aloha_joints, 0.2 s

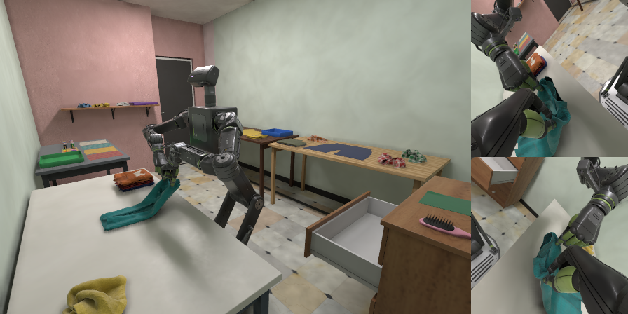R joints 63 49 -83 133 65 -55 -9, 309 -56 924, 14 -2 -99, 0 100 -2, 0, tips 14 44 124, 16 58 127, 7 45 63, -10 43 56, -22 42 51. L joints 55 50 -75 134 65 -59 -13, 306 61 926, 14 1 -99, 0 100 1, 0, tips 14 -40 125, 16 -54 126, 6 -45 62, -10 -43 56, -22 -42 51. Torso joints 463. Base. Camera 681 1145 1370, -56 -78 -27, -81 59 -2
[0.960, 0.869, -1.308, 2.338, 1.139, -1.025, -0.226, 0.00, 0.014, -0.040, 0.125, 0.016, -0.054, 0.126, 0.006, -0.045, 0.062, -0.010, -0.043, 0.056, -0.022, -0.042, 0.051, 1.095, 0.855, -1.456, 2.321, 1.134, -0.958, -0.163, 0.00, 0.014, 0.044, 0.124, 0.016, 0.058, 0.127, 0.007, 0.045, 0.063, -0.010, 0.043, 0.056, -0.022, 0.042, 0.051, 0.463, 0.000, 0.000, 0.000]

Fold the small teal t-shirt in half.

[1.045, 0.838, -1.264, 2.254, 1.366, -1.085, -0.271, 0.00, 0.020, -0.078, 0.102, 0.025, -0.013, 0.101, 0.006, -0.045, 0.062, -0.010, -0.043, 0.056, -0.021, -0.041, 0.051, 1.173, 0.834, -1.410, 2.238, 1.383, -0.998, -0.238, 0.00, 0.021, 0.082, 0.102, 0.025, 0.016, 0.102, 0.007, 0.045, 0.063, -0.010, 0.043, 0.056, -0.021, 0.041, 0.052, 0.463, 0.000, 0.000, 0.000]
